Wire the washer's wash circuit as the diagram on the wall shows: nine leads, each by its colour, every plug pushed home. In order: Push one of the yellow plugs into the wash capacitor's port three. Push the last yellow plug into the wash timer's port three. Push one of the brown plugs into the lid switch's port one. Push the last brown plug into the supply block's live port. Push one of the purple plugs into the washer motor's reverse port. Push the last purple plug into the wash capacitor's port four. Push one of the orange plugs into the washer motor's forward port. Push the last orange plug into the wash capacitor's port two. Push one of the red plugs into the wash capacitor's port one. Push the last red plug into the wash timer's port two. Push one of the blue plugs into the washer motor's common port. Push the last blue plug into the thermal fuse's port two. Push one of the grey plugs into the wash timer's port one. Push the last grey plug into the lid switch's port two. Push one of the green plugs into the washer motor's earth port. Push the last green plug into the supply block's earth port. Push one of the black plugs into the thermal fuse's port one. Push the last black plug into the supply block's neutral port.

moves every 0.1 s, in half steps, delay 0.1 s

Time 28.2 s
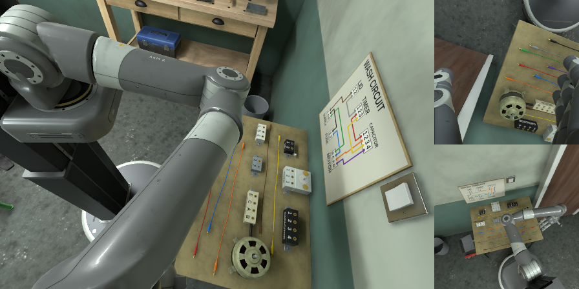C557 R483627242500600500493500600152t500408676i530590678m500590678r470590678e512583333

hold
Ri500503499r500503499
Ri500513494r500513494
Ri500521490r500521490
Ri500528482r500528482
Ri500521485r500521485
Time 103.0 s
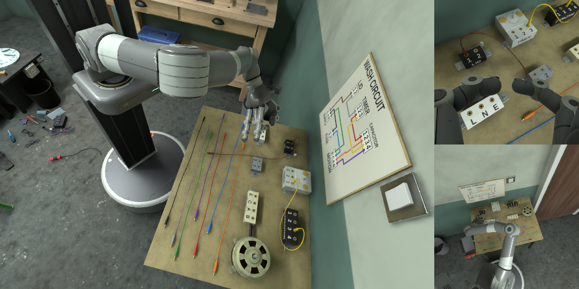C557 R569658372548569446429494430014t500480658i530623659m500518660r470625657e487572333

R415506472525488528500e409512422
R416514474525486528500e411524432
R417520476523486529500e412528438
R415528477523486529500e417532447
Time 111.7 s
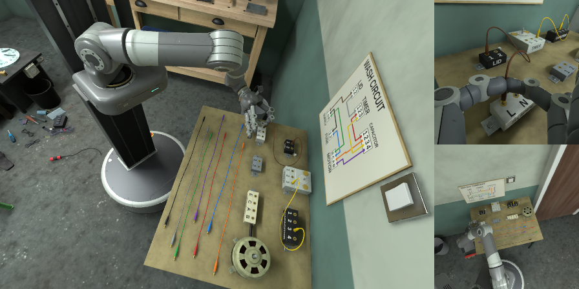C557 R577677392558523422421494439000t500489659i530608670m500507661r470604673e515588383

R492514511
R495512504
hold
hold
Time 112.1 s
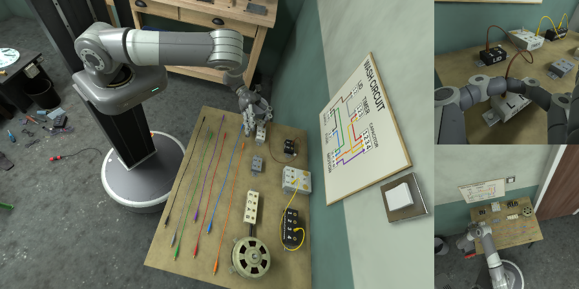C557 R576677393558523422421494439000t500488659i530608670m500507662r470604673e515588384

R494518505t500514490m500476483
R492524506t500516489m500473480
R494528505t500517488m500472479
R492534506
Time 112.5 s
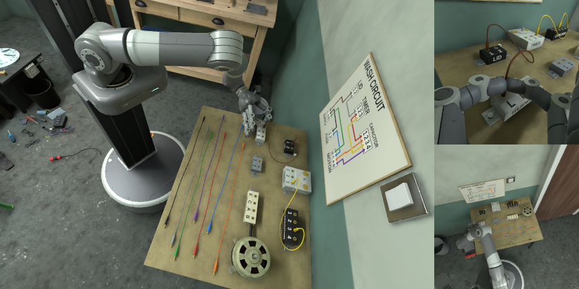C557 R576678393558522422421494439000t500489659i530608670m500507662r470604673e515589385

hold
R492534506
hold
hold
R492514506t500516489m500473481
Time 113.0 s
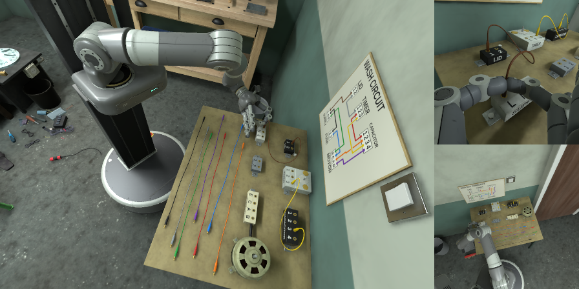C557 R576678393558522422421494439000t500489659i530608670m500507662r470604673e515590385

R492498506t500515489m500474481r500505497e497490495
R492496506t500510492i500504497m500483487
Rt500500496i500506496m500499494r500513491
R494496505t500492499i500513490m500510497r500517486
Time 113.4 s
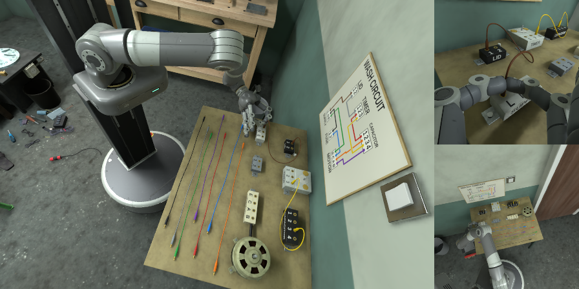C557 R575678393558524422421493440000t500488660i530609669m500506662r470609670e515588384

Rt500491499i500513489m500513498r500515488
Rt500491499i500510492m500513501
Rt500496499i500508493m500506501r500507494
Ri500505496
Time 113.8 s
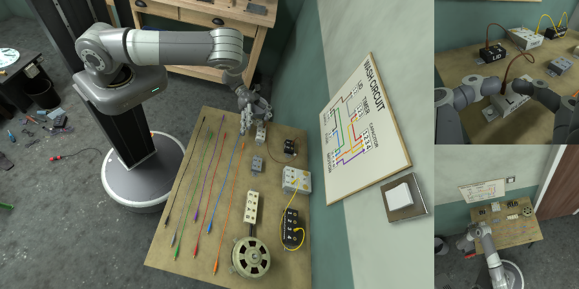C557 R574678394558524422421493439015t500480658i530619662m500518660r470620661e515588385

R498498501t500501500i500504496m500499500r500505496
R489482514504500503500
R478464528507502505500r500502498
R472446534512504510500e488446493
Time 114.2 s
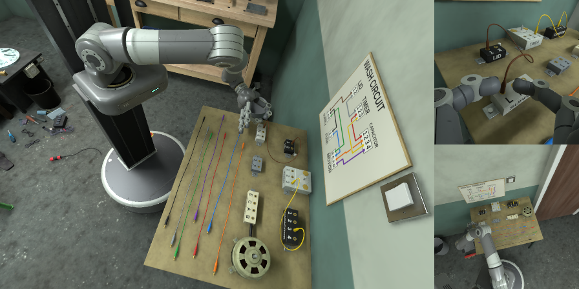C557 R573675396557526422421493439015t500480658i530624658m500518660r470624657e515586385

R470438530517508512500e482440482
R467452523520516513500e483446488
R460472519520524515500e486458498
R458482518522526514500e488466499
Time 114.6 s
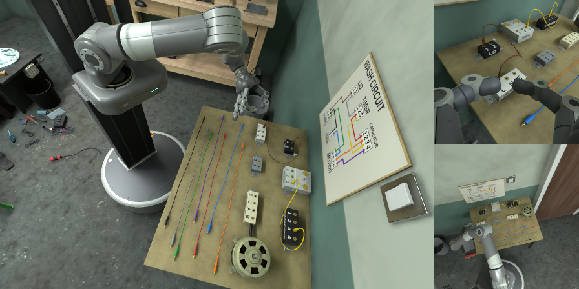C557 R564664403545544422415493447014t500480658i530624657m500518660r470625657e511571383

R457484516524528513500e488470494
R457488516526528512500e488474493
R458494518525528510500e488478490
R459498516525528510500e490484485
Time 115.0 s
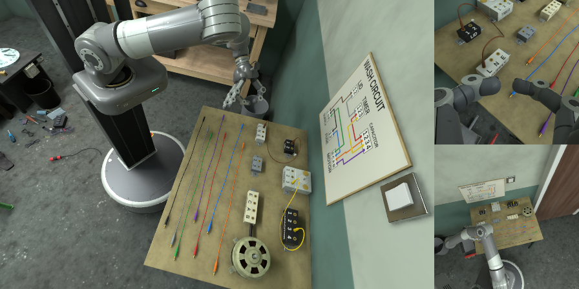C557 R555662407528559424408494462014t500480658i530624657m500518660r470625657e508566382

R459504516525528510500e492488479
R459510516526528507500e492494475
R457516516527528505500e494500470
R456524515527526505500e493504463
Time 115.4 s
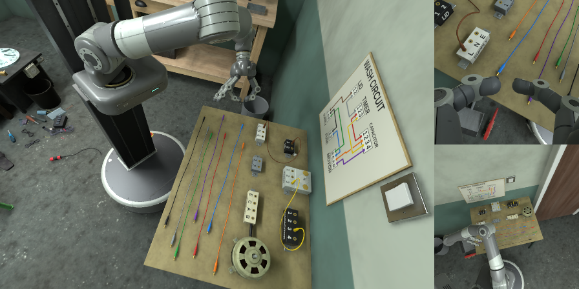C557 R545663411509574434402494480014t500480658i530624657m500518660r470625657e506563378

R459528516526526503500e496514460
R459532516526526503500
R457536516528526502500
R457536516529526499500
